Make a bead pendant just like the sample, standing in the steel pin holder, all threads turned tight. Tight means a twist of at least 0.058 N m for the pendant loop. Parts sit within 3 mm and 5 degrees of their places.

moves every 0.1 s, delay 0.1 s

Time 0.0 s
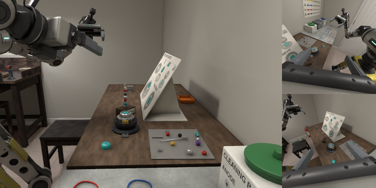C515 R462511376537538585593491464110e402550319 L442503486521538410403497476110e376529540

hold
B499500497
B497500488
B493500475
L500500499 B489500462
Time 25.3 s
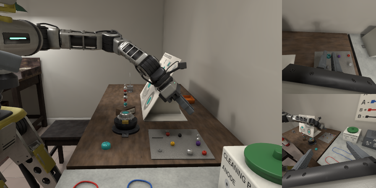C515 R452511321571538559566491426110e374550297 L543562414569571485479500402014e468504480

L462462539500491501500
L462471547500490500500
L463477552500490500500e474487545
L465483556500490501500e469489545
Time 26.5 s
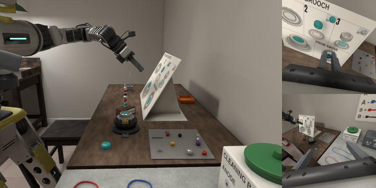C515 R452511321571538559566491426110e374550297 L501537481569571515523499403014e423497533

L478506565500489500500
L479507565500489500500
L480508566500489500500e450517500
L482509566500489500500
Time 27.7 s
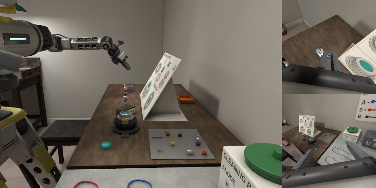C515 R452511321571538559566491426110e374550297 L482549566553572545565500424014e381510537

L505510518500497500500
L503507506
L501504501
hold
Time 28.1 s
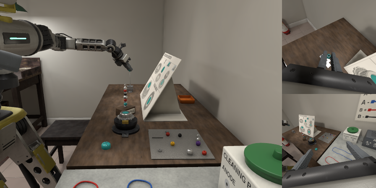C515 R452511321571538559566491426110e374550297 L484553577551572548569500427014e385509538

hold
hold
L501503499
L501506499
L501507500
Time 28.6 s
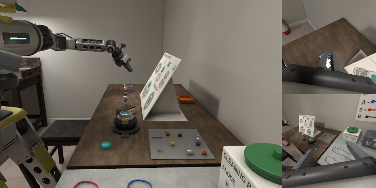C515 R452511321571538559566491426110e374550297 L484554576551572548569500427014e386509538

L500505500
hold
hold
L500500500
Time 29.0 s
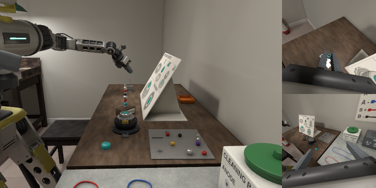C515 R452511321571538559566491426110e374550297 L484556576551572548569500427014e386509538

hold
L500502500
L500513500
L500525500
L500532500
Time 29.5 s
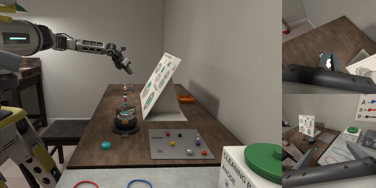C515 R452511321571538559566491426110e374550297 L484560576550572548569500427014e386509538

L500534500
L500529500e507502500
L500522499
L500513500
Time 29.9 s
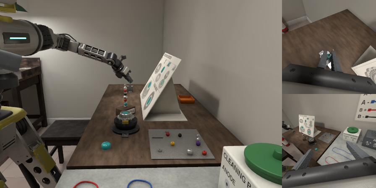C515 R452511321571538559566491426110e374550297 L484573577551572548569500427014e389508538

L500507500500500500511
L500502500
hold
hold
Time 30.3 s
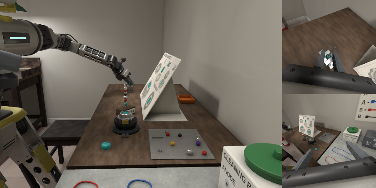C515 R452511321571538559566491426110e373550298 L485575576551572548569500427025e391508539

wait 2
L500485500
L500467500
L500449498
L502441493500502500497
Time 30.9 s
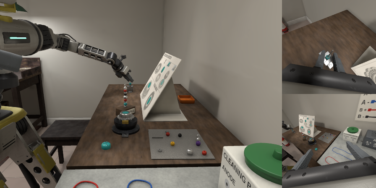C515 R452511321571538559566491426110e373550298 L484569576551572548569500427025e388509538

L506451473500506500500
L510468451500509500500e496504499
L512481437500511501500e502504500
L513488432500513501500
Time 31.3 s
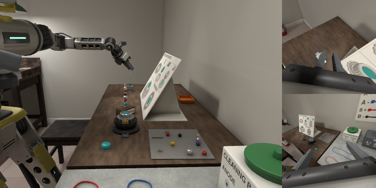C515 R452511321571538559566491426110e373550298 L486548565554572544563500422022e384509538

L513493430499513501500
L513495430499513500500
L513496429499514500500
L512498429499514501500
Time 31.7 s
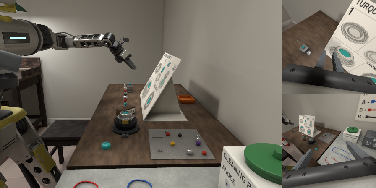C515 R452511321571538559566491426110e373550298 L492544536561572533547500412022e389508539

L512500430499513501500
L512501431500513501500
L512503430500513501500
L512505430499513501500
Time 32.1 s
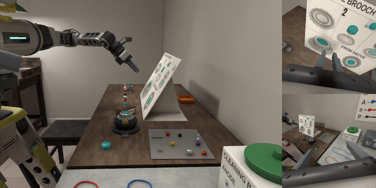C515 R452511321571538559566491426110e373550298 L497544505565573520529500404022e403503538

Re500500499 L512507431499514500500e551487485
L511508431500514500500
L511509431500513501500
L511513431500513501500
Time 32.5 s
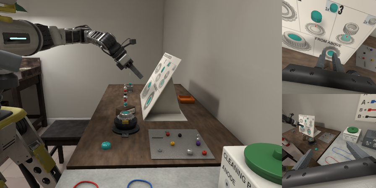C515 R452511321571538559566491426110e373550297 L502546475568573506509500400022e426498532

L511515432499513500500e550496463
L510517433499513501500e546497460
L511518434500513501500
L510521434500513500500
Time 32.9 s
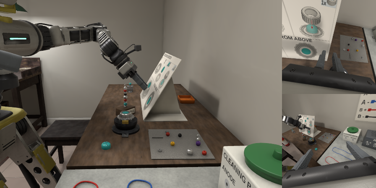C515 R452511321571538559566491426110e374550297 L506553446566575494490500400022e448496516

L510524435500513500500e532513454
L510526437500512500500e528513451
L510528438500512501500e523515450
L509530439499512500500e517520452
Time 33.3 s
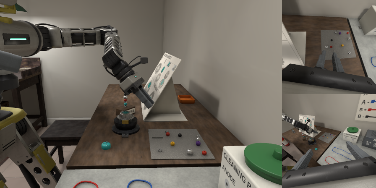C515 R452511321571538559566491426110e374550297 L511563418563575482472500404022e463501495

L509532444500511500500e512522454
L508529450500510500500e508518456
L506522465500507500500e503516470
L504513480500504500500e501509482
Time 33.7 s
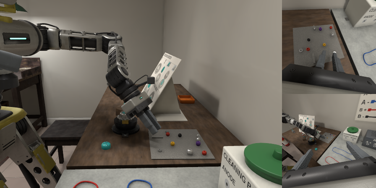C515 R452511321571538559566491426110e374550297 L514576393559576472457500410022e469509474

L503506491499502500500e500504493
L502504496
L501501499500501500500
hold
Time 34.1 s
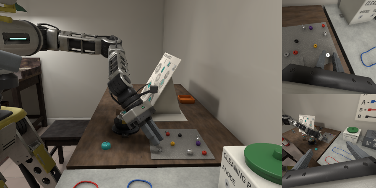C515 R452511321571538559566491426110e373550297 L515580387558576469454499411022e469512469

hold
hold
hold
L503507499
L506513499
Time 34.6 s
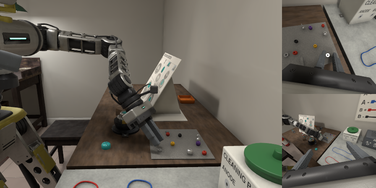C515 R452511321571538559566491426110e373550297 L515580387557576469453500412022e469512469

L505513499
L502509499
L501506499500499499500
L500504500
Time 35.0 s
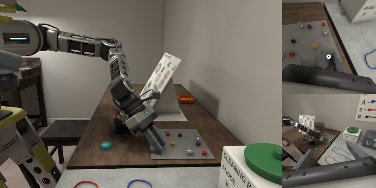C515 R452511321571538559566491426110e373550297 L517585386557576469453500412022e468515468

L500502500500500500500
L500500500500500500485
hold
hold
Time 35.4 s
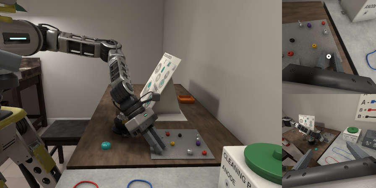C515 R452511321571538559566491426110e373550297 L517586386558576469453500411013e468516467

hold
L500498501
L500485504
L499471510500498500500
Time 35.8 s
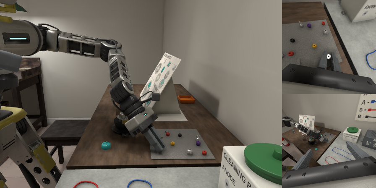C515 R452511321571538559566491426110e373550297 L517585386558576470454500411012e468516467

L495464528500495500500e500473529
L492464548500491501500
L491466559500489501500
L491468562500488500500
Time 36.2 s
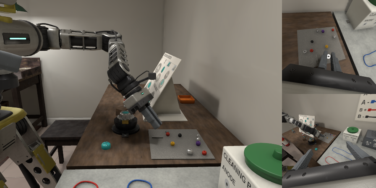C515 R452511321571538559566491426110e374550297 L514570401561576475462500408012e468506479

L491471563500488500500e480479550
L490473565501488500500e476480547
L490476566501487501500e471484547
L489479567500487501500
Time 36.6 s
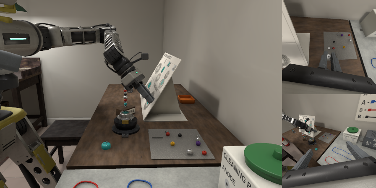C515 R452511321571538559566491426110e374550297 L510557428564575486478500402012e460498501

L489481568500487500500
L489483568500487500500
L489486569501487500500e453498538
L489488570501486501500
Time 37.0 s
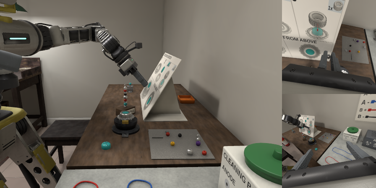C515 R452511321571538559566491426110e374550297 L505549457566575498497499400012e443496521

L489489570500486501500
L488492570500487500500
L488494570500487500500
L488496570501486500500
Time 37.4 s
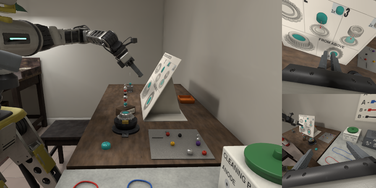C515 R452511321571538559566491426110e374550297 L500545487565576511517500401012e420499534

L488498570501486500500
L488499570500487500500
L488501570500487500500
L488503570500487500500e471511499
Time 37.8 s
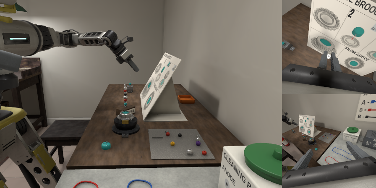C515 R452511321571538559566491426110e374550297 L495544517561576523536499407012e400504539

L487505569501487500500e475510499
L487506569501487500500e482509498
L487508569500486500500
L488509567500486500500
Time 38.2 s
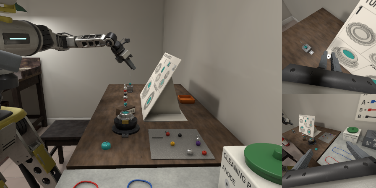C515 R452511321571538559566491426110e374550297 L490546548555576535553500415012e389509538

L487510564501488500500
L489510557501489500500
L493511539500492500500
L497510520500496500500
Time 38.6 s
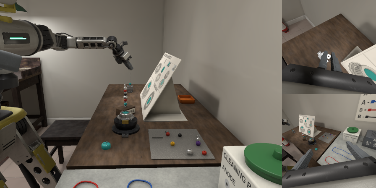C515 R452511321571538559566491426110e373550297 L485551574548576544567500426012e387509538

L499507507e502503500
L500505502
hold
hold
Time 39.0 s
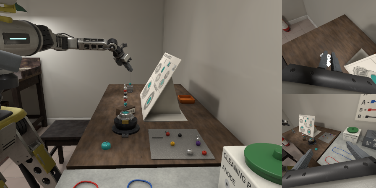C515 R452511321571538559566491426110e373550297 L485554577547576545569500427012e388509538

hold
hold
L500503499
L500506499
L500507499
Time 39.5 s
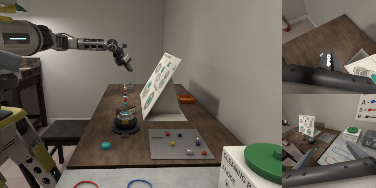C515 R452511321571538559566491426110e374550297 L485555577547576545569500427012e388509538

L500507500
L500513500
L500522500
L500528500
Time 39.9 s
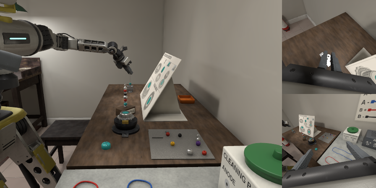C515 R452511321571538559566491426110e374550297 L485559576547576545569500427012e388509538

L500530500
L500524500
L499516500
L500509500
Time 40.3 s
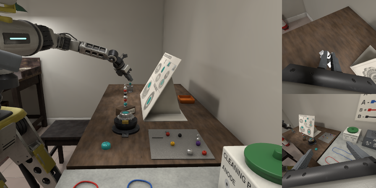C515 R452511321571538559566491426110e374550297 L485571577547576545569500427012e391508539

L500504500500500500511
hold
hold
hold
hold
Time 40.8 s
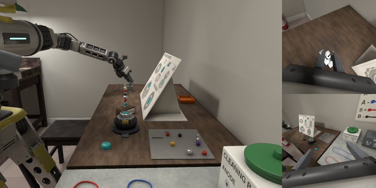C515 R452511321571538559566491426110e374550297 L485572577547576545569500427023e391508539

hold
L500486500
L500469500e491505499
L500451497e489505499
L500444490500502500497e490503499
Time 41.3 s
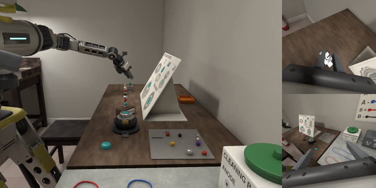C515 R452511321571538559566491426110e374550297 L484563576547576545569500427023e389508538

L498456469500507500500e488504498
L498473447500511501500e487504498
L501486435499514501500e491504498
L505494431499515501500
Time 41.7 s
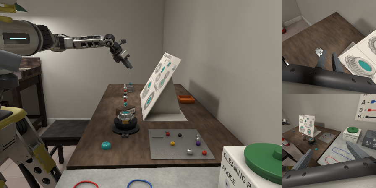C515 R452511321571538559566491426110e374550297 L484547560552576539560500420020e384510538

L509498431499515501500
L510501430499516502500
L511501430499516502500
L512503430499516502500e526493503
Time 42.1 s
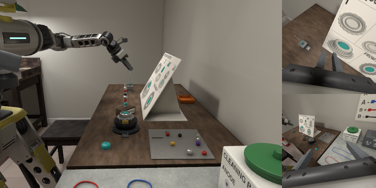C515 R452511321571538559566491426110e373550297 L487545531558577526540500408020e386509538

L513504431499516501500e532492502
L514505432499515501500e539489500
L515507432499515502500
L516507433499516502500
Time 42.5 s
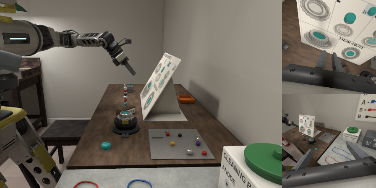C515 R452511321571538559566491426110e374550297 L493547501561579512518500402020e400505539

L516508433499516501500
L516509434500515501500e554486483
L517511434500515501500e556485476
L518512435500515501500e555489470
